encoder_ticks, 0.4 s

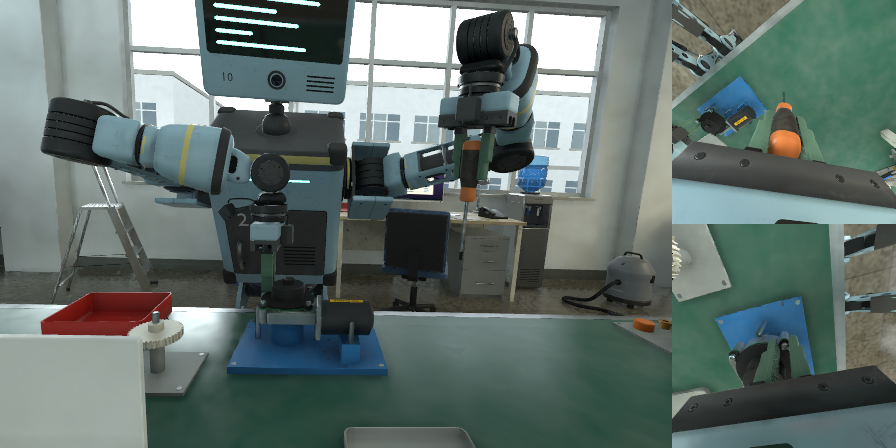R joints 131 11 -99 114 -83 80 13, 363 17 106, 1 0 -100, -100 2 -1, 15. L joints 150 64 -87 103 113 -115 -1, 430 362 329, -1 -1 -100, 72 69 -1, 29. Torso joints 374. Base. Camera 995 108 318, -99 5 -15, 5 100 4
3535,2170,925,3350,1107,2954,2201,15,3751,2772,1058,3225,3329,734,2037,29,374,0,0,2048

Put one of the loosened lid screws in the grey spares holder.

3539,2166,927,3347,1111,2959,2201,0,3752,2772,1058,3225,3329,734,2037,0,374,0,0,2048
